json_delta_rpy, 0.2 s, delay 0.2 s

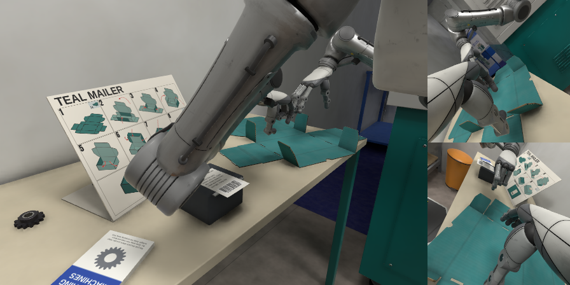R 542 -225 137, -7 0 -100, 4 100 0, 104, tips 8 -18 129, 25 123 129, 6 122 130, -11 123 125. L 461 -10 122, 14 -31 -94, -15 93 -33, 28, tips 15 -20 122, 16 -81 124, 7 -47 80, -11 -43 71. Base. Camera -145 513 372, 84 -41 -36, -44 -90 -1

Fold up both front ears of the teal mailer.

{"right": {"position": {"x": 1.7, "y": 2.2, "z": -4.9}, "rotation": {"roll": 0.0, "pitch": 0.1, "yaw": 0.5}, "thumb": {"thumb_x": 1.1, "thumb_y": 3.0, "thumb_z": 2.3}, "index": {"index_x": 0.0, "index_y": -4.1, "index_z": 2.1}, "middle": {"middle_x": 0.0, "middle_y": -3.4, "middle_z": 0.8}, "ring": {"ring_x": 0.0, "ring_y": -6.7, "ring_z": 1.5}}}
